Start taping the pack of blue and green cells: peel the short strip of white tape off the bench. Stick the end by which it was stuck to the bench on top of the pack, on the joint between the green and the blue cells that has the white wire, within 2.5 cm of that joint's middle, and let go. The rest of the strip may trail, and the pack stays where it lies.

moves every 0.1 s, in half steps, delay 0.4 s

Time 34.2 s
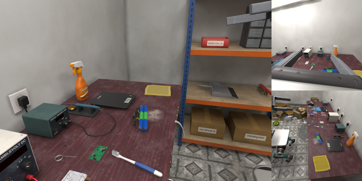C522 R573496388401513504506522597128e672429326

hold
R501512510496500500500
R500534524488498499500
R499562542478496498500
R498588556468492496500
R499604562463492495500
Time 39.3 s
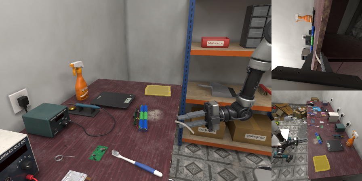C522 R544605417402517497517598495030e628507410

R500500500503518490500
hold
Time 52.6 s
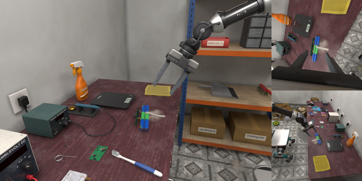C522 R527571430450587503586550496076e641477405

hold
hold
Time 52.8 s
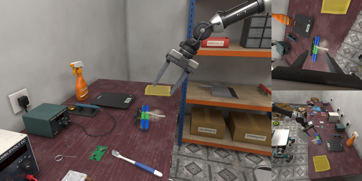C522 R527571430450587503586550496076e641477405

done
